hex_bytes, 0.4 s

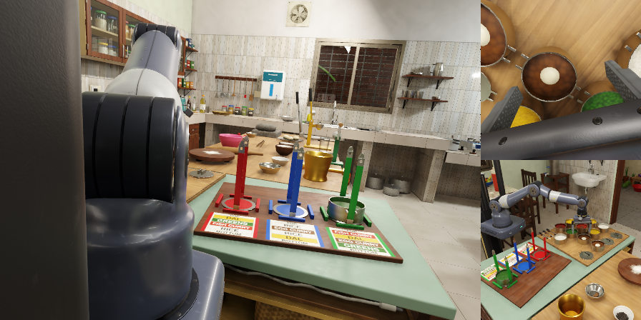R -250 201 951, 0 100 0, 56 0 -83, 110. Base. Camera 316, 2 22 98, 100 -9 0

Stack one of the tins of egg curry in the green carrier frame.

73A6EA94F8077FD808000800800800
